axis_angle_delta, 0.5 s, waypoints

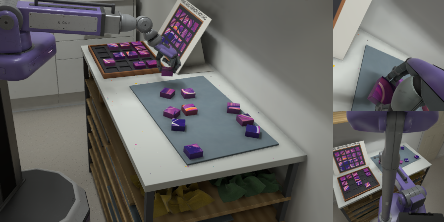R 635 244 86, 1 -1 -100, 99 14 1, 44, tips 15 16 122, 24 75 123, 7 75 123, -8 29 64, -17 31 56. Base. Camera 916 -1380 827, -15 85 -50, 98 20 5

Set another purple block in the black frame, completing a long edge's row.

position: -11.0 17.4 -0.4; rotation: 0.03 0.02 1.00 18.6; gripper: 3.0; thumb: 0.2 2.4 -0.6; index: -0.1 -1.3 -0.2; middle: -0.1 -1.3 -0.3; ring: 0.0 0.0 -0.1; little: 0.1 0.0 0.1
base: 0.0 0.0 0.0
